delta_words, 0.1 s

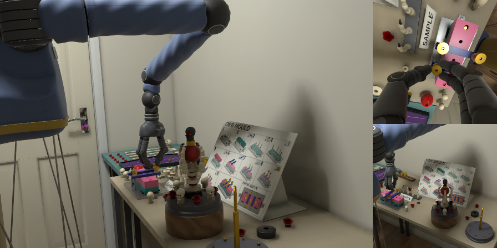R -159 401 1611, -3 100 -1, -83 -3 -56, 15, tips 0 -18 176, 15 19 178, -15 20 178. Base. Camera 505, -1 15 99, 100 5 0

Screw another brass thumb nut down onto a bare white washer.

R left 1 near 1 cw 25 close 15t500510496i500493498m500492497 B500500500
